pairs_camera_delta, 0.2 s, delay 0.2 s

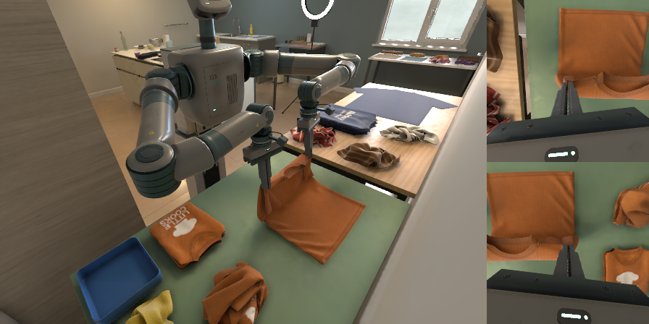R 82 83 797, 13 86 49, -81 38 -45, 4. L 281 -41 961, 13 86 49, -56 47 -68, 4. Base. Camera 699, -4 -82 -57

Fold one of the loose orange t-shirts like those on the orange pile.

R: position x=-34 y=+21 z=+56 rotation rx=+2.3 ry=-1.4 rz=+2.0 grip=-3 | L: position x=-34 y=+21 z=+56 rotation rx=+2.3 ry=-1.1 rz=+2.2 grip=-4 | base forward=+0 left=+0 turn_left=+0.0
